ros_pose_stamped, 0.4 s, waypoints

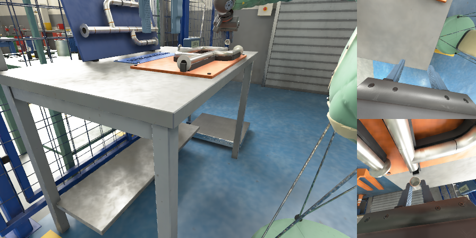R 648 -448 881, 11 -63 -77, 98 17 0, 24. L 484 239 941, 0 0 -100, -99 -17 0, 60. Camera 182 568 943, 55 -72 -43, -79 -61 1
right_pose: {position: {x: 0.6478, y: -0.4476, z: 0.8806}, orientation: {x: 0.604, y: 0.721, z: -0.220, w: 0.260}}
right_gripper: {position: 0.0239}
left_pose: {position: {x: 0.4836, y: 0.2394, z: 0.9413}, orientation: {x: 0.765, y: -0.644, z: -0.001, w: 0.001}}
left_gripper: {position: 0.0595}

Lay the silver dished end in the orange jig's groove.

right_pose: {position: {x: 0.6488, y: -0.4423, z: 0.8517}, orientation: {x: 0.603, y: 0.721, z: -0.221, w: 0.259}}
right_gripper: {position: 0.0000}
left_pose: {position: {x: 0.4840, y: 0.2395, z: 0.9411}, orientation: {x: 0.762, y: -0.647, z: -0.002, w: 0.000}}
